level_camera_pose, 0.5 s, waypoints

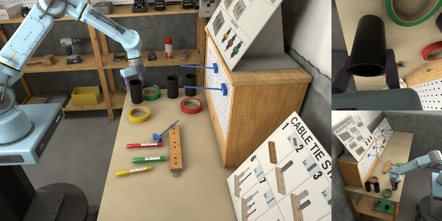R -142 541 992, 13 97 -22, 86 0 51, 56. Camera 643, -3 57 82, 100 5 0
R465635498513597478586500551056

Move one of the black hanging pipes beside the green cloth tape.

R465640498513597478586500551047
